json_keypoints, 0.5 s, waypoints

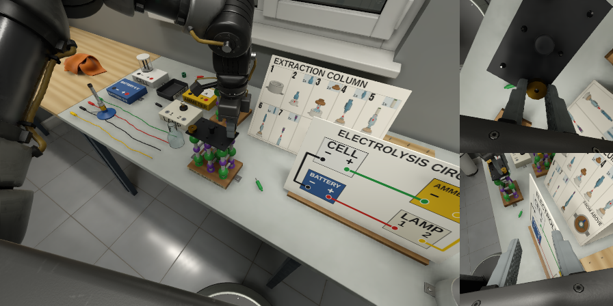R 417 -328 369, 39 67 -64, 86 -50 0, 41. L 537 103 191, 0 0 -100, 100 2 0, 25. Base. Head 13 50. Camera 125 16 593, 62 14 -77, 22 -98 0
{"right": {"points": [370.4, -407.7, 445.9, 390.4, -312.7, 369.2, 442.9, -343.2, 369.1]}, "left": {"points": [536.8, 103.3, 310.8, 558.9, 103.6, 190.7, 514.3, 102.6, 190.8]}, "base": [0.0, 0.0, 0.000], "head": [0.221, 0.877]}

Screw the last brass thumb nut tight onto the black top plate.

{"right": {"points": [370.6, -406.8, 446.2, 390.5, -311.8, 369.5, 443.1, -342.3, 369.4]}, "left": {"points": [538.5, 103.4, 310.8, 543.2, 95.4, 190.7, 533.0, 112.8, 190.8]}}
